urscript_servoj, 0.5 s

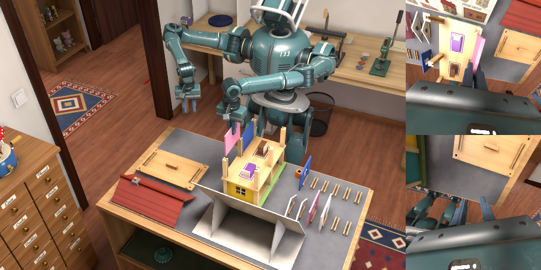R joints 121 52 -117 104 -73 84 17, 448 -259 286, 0 0 -100, 49 -87 0, 30. L joints 109 1 -102 47 -68 95 45, 569 17 346, 0 0 -100, 0 -100 0, 5. Torso joints 488. Base. Camera 1702 602 1419, -64 -41 -65, -49 87 -6
servoj([2.1061, 0.9150, -2.0396, 1.8197, -1.2666, 1.4673, 0.2951]) # right
rq_move(186) # right
servoj([1.9051, 0.0175, -1.7764, 0.8210, -1.1935, 1.6579, 0.7881]) # left
rq_move(243) # left
set_torso([0.488])
set_base([0.000, 0.000, 0.0000])

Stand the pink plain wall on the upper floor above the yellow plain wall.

servoj([1.8889, 0.0238, -1.7820, 0.8330, -1.2020, 1.6397, 0.7821]) # left
rq_move(255) # left
set_base([0.000, 0.000, 0.0001])
